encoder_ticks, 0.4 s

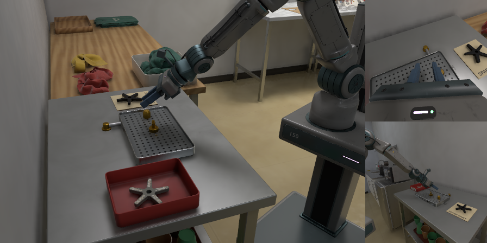R joints 16 31 -25 110 -24 -10 -145, 568 -396 106, 56 -53 -64, -68 -74 1, 31. Torso joints 480. Camera 1133 405 561, -59 -65 -48, -74 67 0
2232,2395,1764,3304,1777,1940,403,31,480

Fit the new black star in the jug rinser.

2368,2423,1784,3276,1772,1889,392,31,480
